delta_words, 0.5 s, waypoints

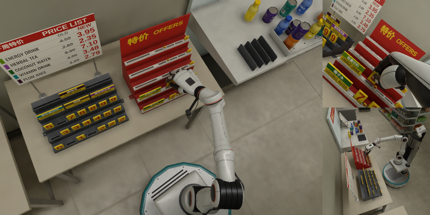R 177 1222 598, -25 92 30, -58 -39 72, 0, tips 26 76 170, 31 97 182, 5 91 183, -13 47 95, -28 47 89. Base. Camera 1353, 9 93 36, 100 -9 0

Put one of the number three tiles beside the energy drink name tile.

R left 1 down 2 tipaway 0t498506497i500493498m501493497r499500500l501500500 B500500500
